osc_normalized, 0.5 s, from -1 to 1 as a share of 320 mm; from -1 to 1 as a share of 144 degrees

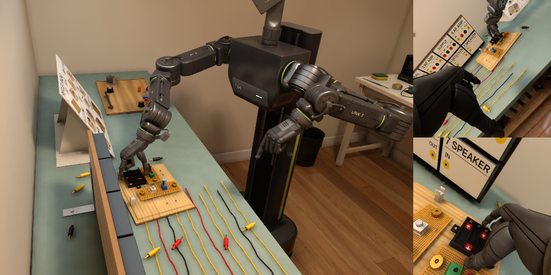R 665 57 36, 5 21 -98, 98 -18 1, 45, tips 12 0 104, 12 77 105, 5 38 52, -9 36 47, -18 35 43. L 379 361 181, 0 0 -100, -91 42 0, 60, tips 13 11 103, 13 -88 104, 5 -36 62, -9 -33 56, -18 -33 51. Base. Camera 1073 869 679, -57 -66 -48, -78 62 8

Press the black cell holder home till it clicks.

[0.002, 0.024, 0.024, -0.039, 0.011, 0.000, -0.07, 0.003, 0.003, 0.000, 0.000, 0.000, 0.000, 0.000, -0.003, 0.024, 0.001, 0.000, 0.020, 0.000, -0.008, 0.022, 0.000, 0.001, -0.001, 0.000, 0.000, 0.000, -0.50, 0.000, 0.000, 0.000, 0.000, 0.000, 0.000, 0.000, 0.000, 0.000, 0.000, 0.000, 0.000, 0.000, 0.000, 0.000, 0.000, 0.000, 0.000]
